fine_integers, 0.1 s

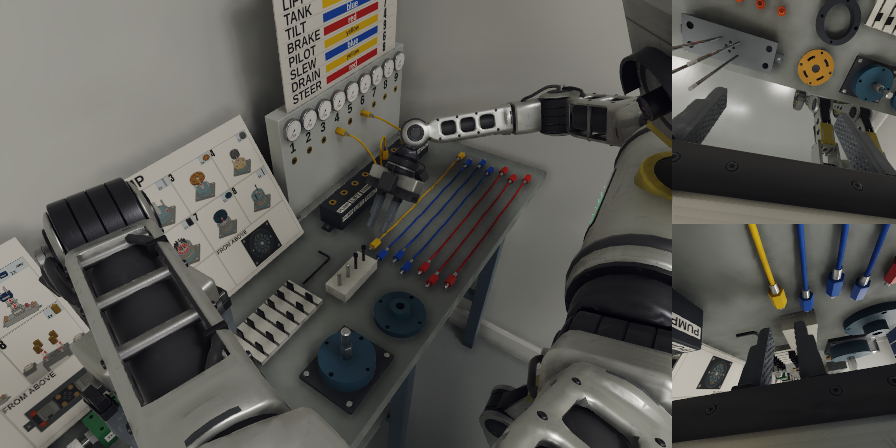R 488 -149 60, 4 63 -77, -100 5 0, 22. L 386 406 317, 0 0 -100, 0 -100 0, 110. Base. Camera 117 502 735, 45 -60 -67, -82 -57 -4
48775,-14873,6004,-17706,18597,6310,2217,38640,40581,31746,31414,7,15,11000,0,0,0

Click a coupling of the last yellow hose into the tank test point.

48786,-14995,3620,-17701,18613,6312,2217,38669,40572,31712,31415,6,7,11000,20,-2,2
